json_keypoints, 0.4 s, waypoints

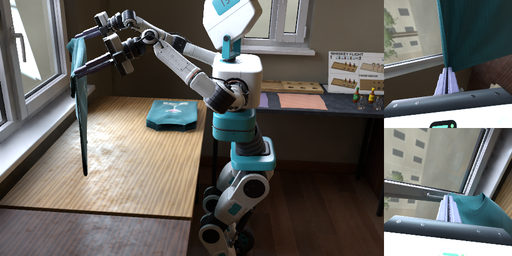R 775 -46 1298, 93 1 -36, -35 -15 -92, 4. L 562 536 1298, 86 36 -37, -35 -13 -93, 3. Base. Camera 83 1753 1651, 8 -92 -39, -100 -10 2
{"right": {"points": [663.1, -47.5, 1341.5, 779.2, -44.2, 1309.2, 770.8, -47.7, 1287.3]}, "left": {"points": [459.9, 492.7, 1342.7, 558.4, 534.2, 1286.9, 566.6, 537.2, 1308.6]}, "base": [0.0, 0.0, 0.000]}

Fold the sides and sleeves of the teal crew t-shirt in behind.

{"right": {"points": [663.1, -47.1, 1342.5, 778.9, -42.8, 1309.5, 771.1, -46.2, 1288.9]}, "left": {"points": [458.7, 495.0, 1343.2, 557.1, 537.2, 1288.0, 564.9, 540.1, 1308.3]}}
